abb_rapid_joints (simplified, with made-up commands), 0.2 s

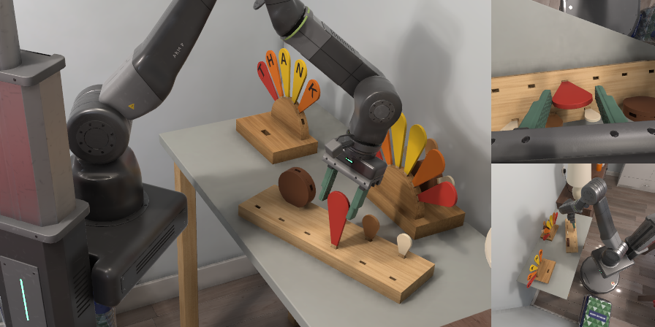R joints 64 45 86 0 64 -45, 204 -438 134, -10 22 -97, 34 92 18, 59. Torso joints 481. Base. Camera -984 -744 934, 79 34 -51, 40 -92 1
MoveAbsJ [63.7,44.6,85.5,0.3,63.9,-44.6], v10, fine, tool0;
g_MoveTo 58.6;
Set_torso [480.6];
Set_base [0.0,0.0,0.0];

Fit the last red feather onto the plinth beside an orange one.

MoveAbsJ [63.8,44.5,85.6,0.4,63.6,-44.7], v10, fine, tool0;
g_MoveTo 18.6;
